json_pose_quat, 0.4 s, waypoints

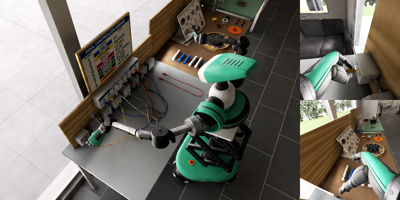R 492 -399 265, 71 1 -71, 1 -100 0, 96, tips 15 -12 123, 21 106 124, 4 106 125, -13 107 122, -28 104 102. L 668 621 71, 58 10 -81, 16 -99 -1, 0, tips 8 -38 122, 16 -58 125, 7 -45 63, -10 -43 56, -22 -42 51. Base. Camera -14 975 1353, 32 -52 -79, -85 -53 0
{"right": {"position": [0.492, -0.399, 0.265], "rotation": [0.003, -0.924, -0.002, -0.382], "gripper": 0.096, "thumb": [0.015, -0.012, 0.123], "index": [0.021, 0.106, 0.124], "middle": [0.004, 0.106, 0.125], "ring": [-0.013, 0.107, 0.122], "little": [-0.028, 0.104, 0.102]}, "left": {"position": [0.668, 0.621, 0.071], "rotation": [0.028, -0.948, -0.074, -0.309], "gripper": 0.000, "thumb": [0.008, -0.038, 0.122], "index": [0.016, -0.058, 0.125], "middle": [0.007, -0.045, 0.063], "ring": [-0.010, -0.043, 0.056], "little": [-0.022, -0.042, 0.051]}, "base": [0.000, 0.000, 0.000]}

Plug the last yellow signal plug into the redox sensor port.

{"right": {"position": [0.495, -0.399, 0.263], "rotation": [0.003, -0.925, -0.002, -0.381]}, "left": {"position": [0.666, 0.621, 0.070], "rotation": [0.009, -0.949, -0.043, -0.313], "thumb": [0.020, -0.071, 0.105], "index": [0.024, -0.022, 0.104], "middle": [0.007, -0.045, 0.062], "ring": [-0.010, -0.043, 0.057]}, "base": [0.000, 0.000, -0.001]}
